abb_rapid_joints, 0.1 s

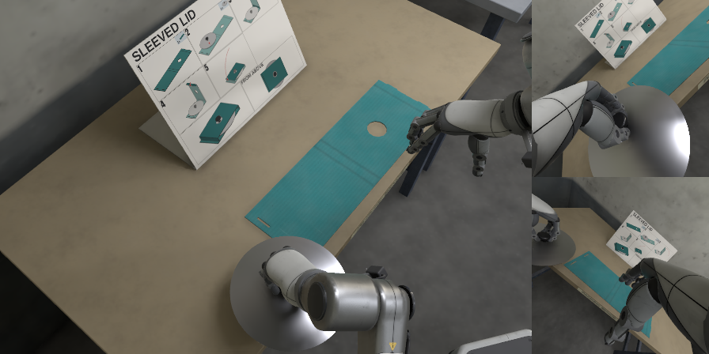R joints 94 54 -54 109 -106 98 -108, 556 -81 1035, 0 0 -100, 100 0 0, 100, tips 9 -7 134, 25 108 136, 7 110 135, -11 110 131. L joints 54 52 -36 113 57 -84 38, 685 214 895, 0 0 -100, -94 34 0, 18, tips 16 -34 133, 26 -68 135, 7 -68 135, -11 -63 131. Torso joints 561. Base. Camera 561 500 1750, 28 -45 -85, -85 -53 0
T_ROB_R: MoveAbsJ [93.7,54.1,-54.4,109.5,-106.0,98.1,-107.9], vmax, fine, tool0;
T_ROB_R: g_MoveTo 100.1;
T_ROB_R: Set_thumb [9.1,-7.3,133.7];
T_ROB_R: Set_index [24.7,107.9,136.2];
T_ROB_R: Set_middle [6.5,110.0,135.3];
T_ROB_R: Set_ring [-11.4,110.3,131.4];
T_ROB_L: MoveAbsJ [53.8,52.3,-35.7,112.6,56.6,-83.8,38.3], vmax, fine, tool0;
T_ROB_L: g_MoveTo 18.0;
T_ROB_L: Set_thumb [15.8,-33.5,133.4];
T_ROB_L: Set_index [25.7,-67.9,135.0];
T_ROB_L: Set_middle [6.9,-67.5,134.8];
T_ROB_L: Set_ring [-11.0,-63.1,131.3];
Set_torso [560.7];
Set_base [0.0,0.0,0.0];

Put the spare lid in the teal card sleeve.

T_ROB_R: MoveAbsJ [90.0,54.2,-56.2,112.0,-108.9,96.2,-105.4], vmax, fine, tool0;
T_ROB_R: g_MoveTo 83.7;
T_ROB_R: Set_thumb [11.1,2.7,133.7];
T_ROB_R: Set_index [24.7,100.9,135.2];
T_ROB_R: Set_middle [6.5,100.0,135.3];
T_ROB_R: Set_ring [-11.4,100.3,131.3];
T_ROB_L: MoveAbsJ [56.6,48.9,-37.4,109.3,58.8,-81.5,31.6], vmax, fine, tool0;
T_ROB_L: g_MoveTo 3.5;
T_ROB_L: Set_thumb [14.8,-54.6,126.4];
T_ROB_L: Set_index [23.6,-53.4,130.2];
T_ROB_L: Set_middle [6.6,-60.6,132.0];
T_ROB_L: Set_ring [-11.0,-63.9,131.4];
Set_base [-0.1,0.0,0.0];
